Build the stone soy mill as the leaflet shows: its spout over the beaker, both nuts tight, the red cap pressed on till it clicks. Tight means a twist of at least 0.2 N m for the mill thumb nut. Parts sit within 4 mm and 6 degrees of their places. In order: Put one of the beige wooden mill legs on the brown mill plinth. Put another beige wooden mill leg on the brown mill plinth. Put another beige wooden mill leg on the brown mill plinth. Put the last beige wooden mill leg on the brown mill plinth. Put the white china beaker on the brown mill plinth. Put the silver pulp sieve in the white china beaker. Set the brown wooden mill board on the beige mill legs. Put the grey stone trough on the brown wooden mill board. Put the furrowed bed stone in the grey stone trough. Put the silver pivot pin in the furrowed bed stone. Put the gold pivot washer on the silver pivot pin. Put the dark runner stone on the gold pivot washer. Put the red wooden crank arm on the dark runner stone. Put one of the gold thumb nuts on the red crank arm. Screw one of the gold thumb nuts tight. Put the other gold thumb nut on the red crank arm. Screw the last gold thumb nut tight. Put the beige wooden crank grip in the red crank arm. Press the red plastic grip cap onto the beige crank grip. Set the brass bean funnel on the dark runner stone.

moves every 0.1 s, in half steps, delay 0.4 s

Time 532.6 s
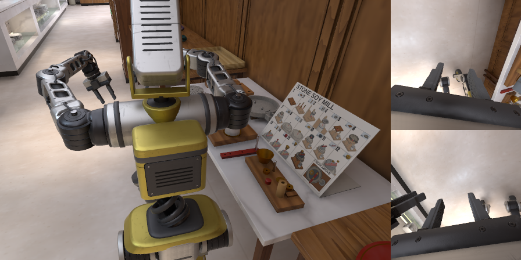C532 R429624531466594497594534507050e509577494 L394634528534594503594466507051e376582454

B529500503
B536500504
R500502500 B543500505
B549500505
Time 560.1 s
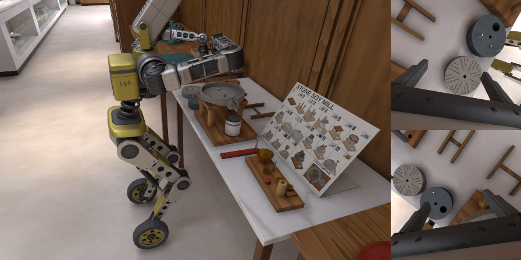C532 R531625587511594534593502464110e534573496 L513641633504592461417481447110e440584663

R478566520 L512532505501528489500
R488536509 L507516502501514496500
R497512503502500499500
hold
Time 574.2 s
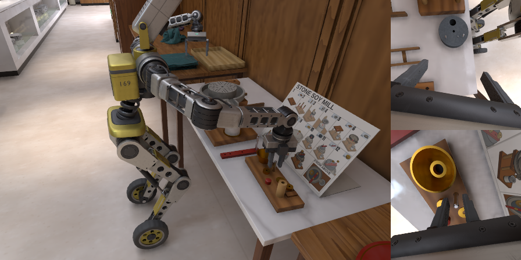C532 R575660441500600500600500504028e506592423 L501609630499592461400500502110e433578662

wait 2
R500478500
R501450502
R497420505500498500500
R491402515500494500500
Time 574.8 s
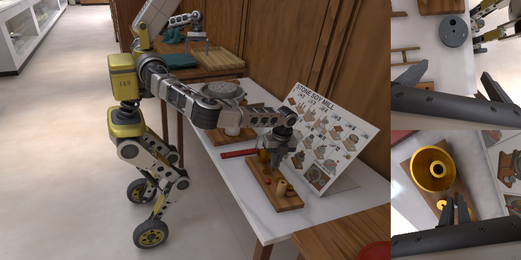C532 R575660441500600500600500504009e506592423 L501609630499592461400500502110e433578662

R479408547500484500500
R466426581501474502500
R458440600501468502500
R455446605501464502500
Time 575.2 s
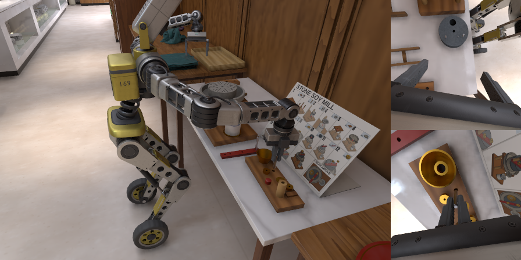C532 R575650441500600500600500505009e505591422 L501609630499592461400500502110e433578662

R455448605500460500500e521484517
R455448605500458500500e526478522
R453450605501458502500
R454450607501456502500
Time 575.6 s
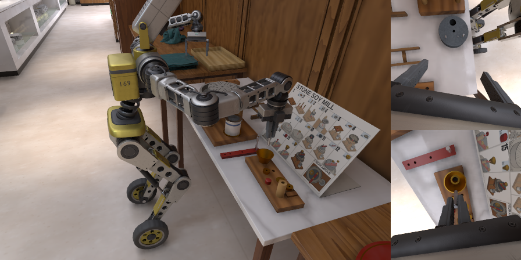C532 R568633457501600500597499522009e505588422 L501609630499592461400500502110e433578662

R456450607501456502500
R455450605501456502500
R454460607500456500500e545468563
R451470612500456500500e541456568
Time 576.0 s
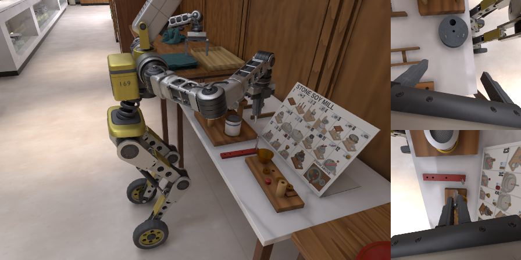C532 R558621479501600500586500551009e511584427 L501609630499592461400500502110e433578662

R451476612500454500500e536454575
R451480612502454499500
R451490614502460501500
R452498610501466502500
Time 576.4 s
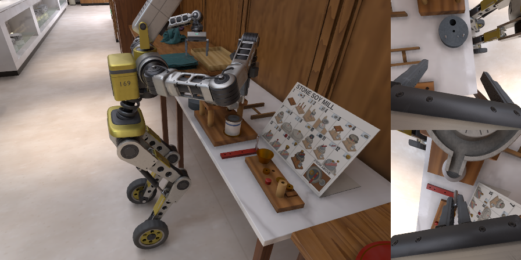C532 R548611503500600500564500577009e522578440 L501609630499592461400500502110e433578662

R461500589500476500500
R473500563502484499500
R488500532502492499500
R496500509
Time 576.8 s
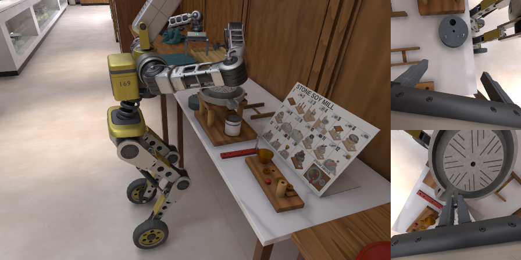C532 R537606528500600500535500594009e530570459 L501609630499592461400500502110e433578662

hold
hold
R504508499
R505518497
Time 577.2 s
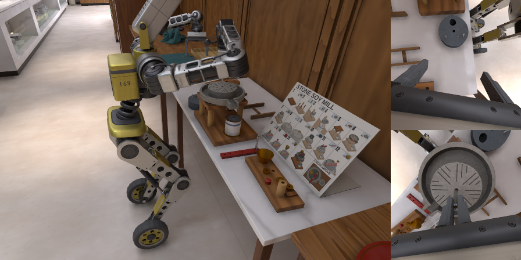C532 R531607543500600500522500598009e533568473 L501609630499592461400500502110e433578662

R503524497
R502526499
R500532500501500498500
R500536500e502512491
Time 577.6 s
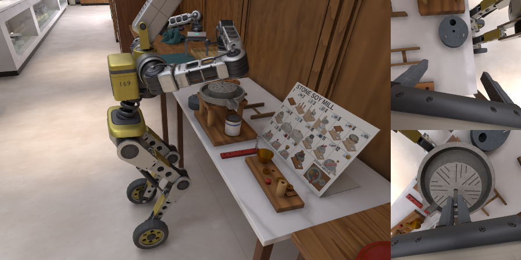C532 R531608543501600500522500598009e533569473 L501609630499592461400500502110e433578662

R500534500500500500500e501508496
R500528500
R500516500
hold
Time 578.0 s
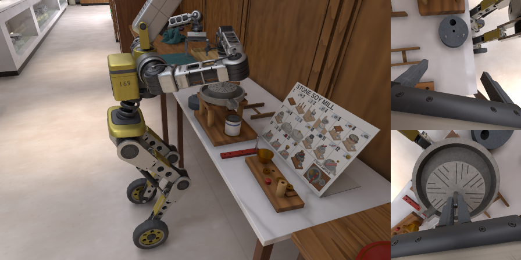C532 R532614542501600500522499598009e534572471 L501609630499592461400500502110e433578662

hold
R500500500500500500516
hold
hold
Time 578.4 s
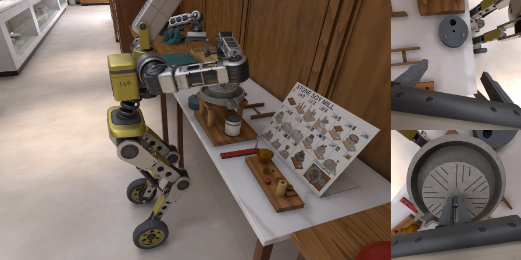C532 R532619542501600500522499598009e534574471 L501609630499592461400500502110e433578662

hold
R500496500
R500472500
R503448495500500500523
R514444465500502500500
